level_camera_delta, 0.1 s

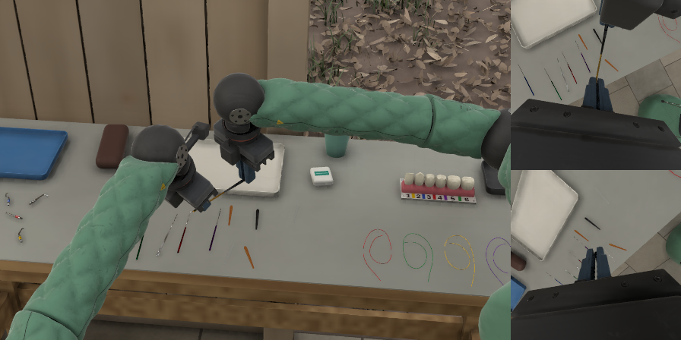R -12 900 1207, 6 96 26, 71 14 -69, 6. L -94 900 1121, 27 85 45, 71 14 -69, 2. Camera 1069, 0 59 80, 100 0 0

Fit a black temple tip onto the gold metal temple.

R500500500500500500495 L500500499500500500516
